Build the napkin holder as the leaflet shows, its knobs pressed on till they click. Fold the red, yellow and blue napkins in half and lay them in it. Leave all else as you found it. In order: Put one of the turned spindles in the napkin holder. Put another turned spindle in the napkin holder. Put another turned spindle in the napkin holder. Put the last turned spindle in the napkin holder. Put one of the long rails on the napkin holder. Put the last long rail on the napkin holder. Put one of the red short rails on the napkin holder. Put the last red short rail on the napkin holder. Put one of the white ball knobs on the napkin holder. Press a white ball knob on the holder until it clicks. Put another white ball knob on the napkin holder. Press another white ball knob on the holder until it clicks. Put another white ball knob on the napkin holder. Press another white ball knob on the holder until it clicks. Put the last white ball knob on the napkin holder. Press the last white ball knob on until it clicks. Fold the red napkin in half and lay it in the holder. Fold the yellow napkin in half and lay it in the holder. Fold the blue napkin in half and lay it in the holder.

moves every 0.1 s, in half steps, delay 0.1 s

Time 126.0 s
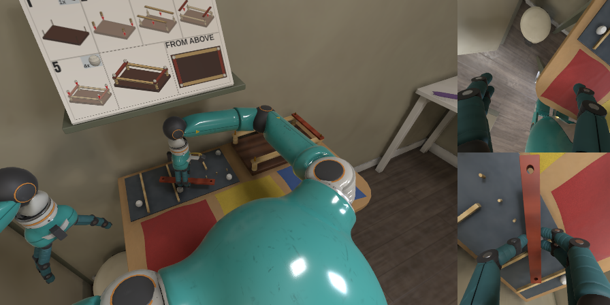C544 R458664390499600496486496401017t500483645i512517646m488517647e529618415 L405635313500600500560500580126t500575645i512426647m488426647e390586240

R550492542496534498500
R546494538498534500500
R542494536498532502500
R540494534498532502500
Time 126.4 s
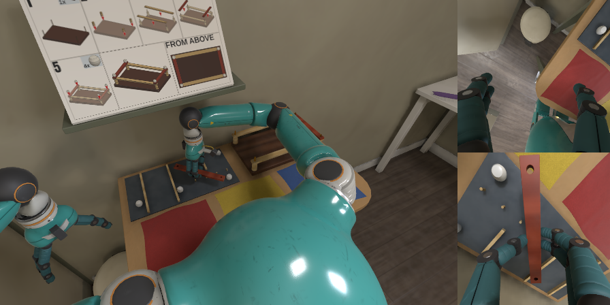C544 R468662399497600495461494408017t500483645i512517646m488517647e541617418 L405635313500600500560500580126t500575645i512426647m488426647e390586240

R540496532496534502500
R538496532496534502500
R538496532498534502500
R536494532498534502500
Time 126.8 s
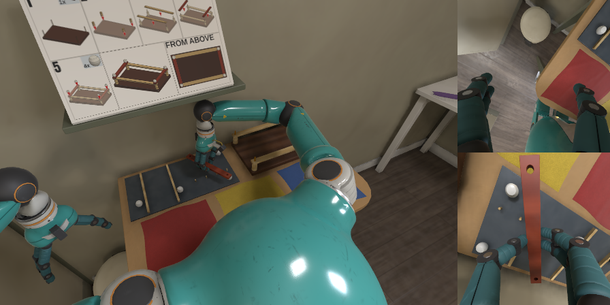C544 R475661405494600493442491419017t500483645i512517646m488517647e550617419 L405635313500600500560500580126t500575645i512426647m488426647e390586240

R538494532496532502500
R538496532496532502500
R538496532498534502500
R538496532498534502500
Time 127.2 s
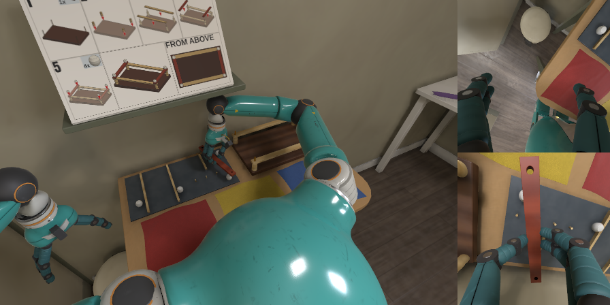C544 R483660412491599493424488436017t500483645i512517646m488517647e560616420 L405635313500600500560500580126t500575645i512426647m488426647e390586240

R537494530498532502500
R537490528498524502500
R537484526498518500500
R539482524498512500500
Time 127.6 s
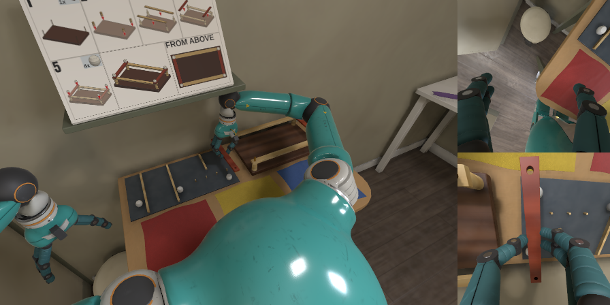C544 R491659418488599494412486454017t500483645i512517646m488517647e570615419 L405635313500600500560500580126t500575645i512426647m488426647e390586240

R541478524500506500500
R543478524500504500500
R541480522500504498500
R535488518502504496500
